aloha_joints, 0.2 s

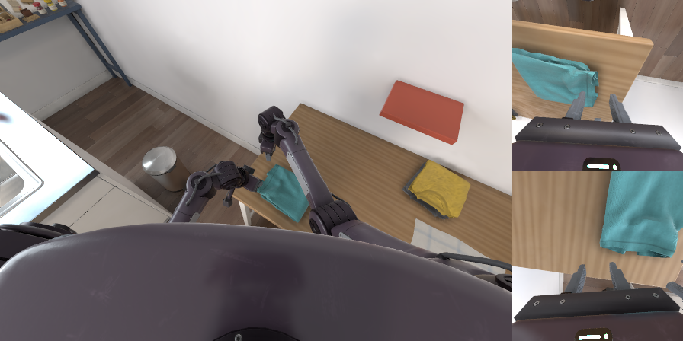R joints 28 -9 -23 65 -18 -95 -32, 547 -13 81, 2 -7 -100, -96 27 -4, 44. L joints -13 8 -15 112 -41 -66 33, 411 44 83, 35 -33 -88, 47 87 -14, 44. Torso joints 817. Base. Camera 119 7 728, 46 5 -88, 10 -99 0
[-0.222, 0.132, -0.270, 1.961, -0.717, -1.147, 0.584, 0.40, 0.487, -0.164, -0.401, 1.135, -0.318, -1.656, -0.554, 0.40, 0.817, 0.000, 0.000, 0.000]

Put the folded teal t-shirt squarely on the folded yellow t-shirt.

[-0.222, 0.130, -0.268, 1.962, -0.721, -1.149, 0.584, 0.40, 0.462, -0.157, -0.403, 1.171, -0.254, -1.673, -0.864, 0.40, 0.816, 0.000, 0.000, 0.000]
